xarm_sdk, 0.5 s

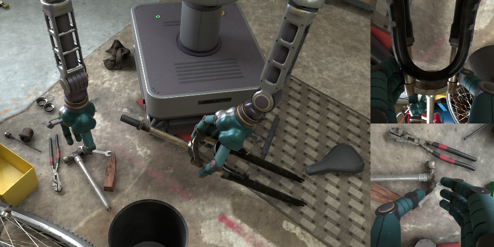R 329 -541 73, 0 -4 -100, -92 -38 2, 44, tips 0 -37 232, 37 34 234, 0 35 235, -37 35 234. L 556 -98 215, -10 -45 -89, 97 -24 2, 116, tips 0 77 232, 37 -66 235, 0 -67 234, -37 -74 234. Camera 1372 -421 1402, -62 18 -76, 20 98 7
right.set_servo_cartesian([328.6, -541.1, 73.3, 179.0, -2.3, -67.6])
right.set_gripper_position(184)
right.move_thumb(0.0, -37.3, 231.6)
right.move_index(36.8, 34.3, 234.3)
right.move_middle(0.0, 34.7, 234.7)
right.move_ring(-36.8, 34.6, 234.2)
left.set_servo_cartesian([555.9, -98.4, 214.6, 178.8, 27.6, 75.6])
left.set_gripper_position(490)
left.move_thumb(0.0, 77.3, 231.7)
left.move_index(36.8, -66.0, 234.5)
left.move_middle(0.0, -67.2, 234.4)
left.move_ring(-36.8, -73.7, 234.2)

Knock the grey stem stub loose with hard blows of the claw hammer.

right.set_servo_cartesian([331.7, -544.7, 33.0, 179.3, -2.8, -67.7])
right.move_thumb(0.0, -37.4, 231.6)
right.move_index(36.9, 34.7, 234.4)
right.move_middle(0.0, 35.1, 234.0)
right.move_ring(-36.9, 34.9, 234.3)
left.set_servo_cartesian([556.3, -97.3, 220.7, 179.2, 27.6, 75.8])
left.set_gripper_position(427)
left.move_thumb(0.0, 57.9, 231.3)
left.move_index(36.9, -57.8, 234.2)
left.move_middle(0.0, -57.8, 234.1)
left.move_ring(-36.9, -62.4, 234.0)
